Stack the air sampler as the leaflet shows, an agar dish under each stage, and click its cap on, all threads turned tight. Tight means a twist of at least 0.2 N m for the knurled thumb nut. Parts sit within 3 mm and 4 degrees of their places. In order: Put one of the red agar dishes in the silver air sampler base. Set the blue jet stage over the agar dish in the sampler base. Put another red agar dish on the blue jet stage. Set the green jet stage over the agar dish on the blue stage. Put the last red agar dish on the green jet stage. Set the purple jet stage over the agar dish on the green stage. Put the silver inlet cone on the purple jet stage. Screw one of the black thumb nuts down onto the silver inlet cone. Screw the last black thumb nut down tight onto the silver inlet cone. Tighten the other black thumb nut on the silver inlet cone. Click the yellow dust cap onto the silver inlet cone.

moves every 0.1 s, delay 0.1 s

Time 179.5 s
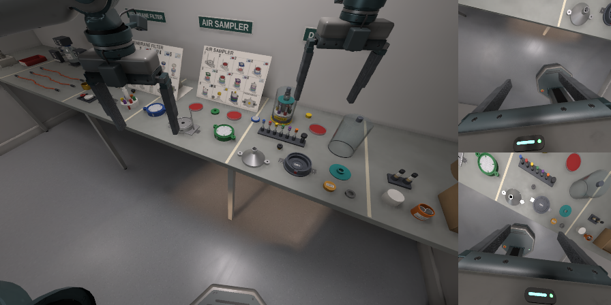C546 R561567360500600500599500490128e623514302 L448575338500600500599500490128e368524314

R500470499e499472502 L500470498e501472502
R500472498e499472502 L500471498e501472502
R500476498e500474502 L500476499e500474502
R501484498 L501484499e500482502
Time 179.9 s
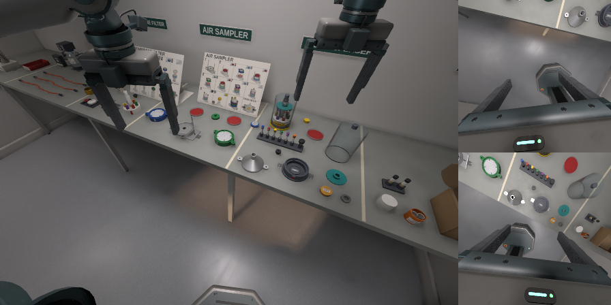C546 R561567360500600500599500490128e623513302 L448575338500600500599500490128e368523314

hold
hold
hold
R500498499 L500498499
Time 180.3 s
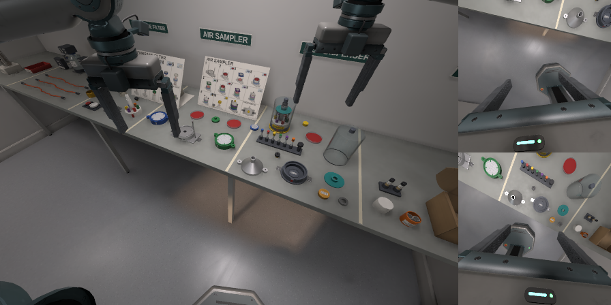C546 R561569360500600500599500490128e623514302 L448577338500600500599500490128e368524314

hold
hold
hold
L501498500500499500500
L502497506500494500500
